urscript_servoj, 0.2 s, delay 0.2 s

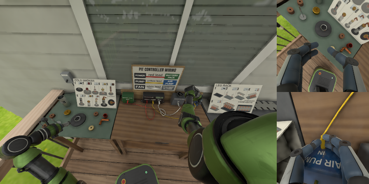R joints 43 38 53 -52 -73 -106, 473 -747 54, -11 -23 -97, 32 91 -25, 4, tips 0 -12 144, 12 8 148, -12 11 145. L joints 36 4 131 57 -105 92, 497 369 231, 57 8 -82, 30 -95 12, 23, tips 0 20 145, 12 -20 147, -12 -20 147. Torso joints 677. Base. Head -17 46. Camera 107 -24 825, 66 -21 -72, -30 -95 0
servoj([0.7517, 0.6580, 0.9247, -0.9122, -1.2657, -1.8440]) # right
rq_move(246) # right
set_thumb([0.000, -0.012, 0.144]) # right
set_index([0.012, 0.008, 0.148]) # right
set_middle([-0.012, 0.011, 0.145]) # right
servoj([0.6336, 0.0703, 2.2933, 1.0028, -1.8316, 1.6100]) # left
rq_move(208) # left
set_thumb([0.000, 0.020, 0.145]) # left
set_index([0.012, -0.020, 0.147]) # left
set_middle([-0.012, -0.020, 0.147]) # left
set_torso([0.677])
set_base([0.000, 0.000, 0.0000])
set_head([-0.3017, 0.8009])

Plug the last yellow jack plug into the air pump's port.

servoj([0.7545, 0.6374, 0.9617, -0.9038, -1.2670, -1.8583]) # right
rq_move(209) # right
set_thumb([0.000, -0.022, 0.146]) # right
set_index([0.012, 0.020, 0.146]) # right
set_middle([-0.012, 0.020, 0.146]) # right
servoj([0.6357, 0.0690, 2.2963, 1.0048, -1.8331, 1.6102]) # left
set_thumb([0.000, 0.021, 0.145]) # left
set_index([0.012, -0.020, 0.146]) # left
set_middle([-0.012, -0.020, 0.146]) # left
set_base([0.000, 0.000, 0.0010])
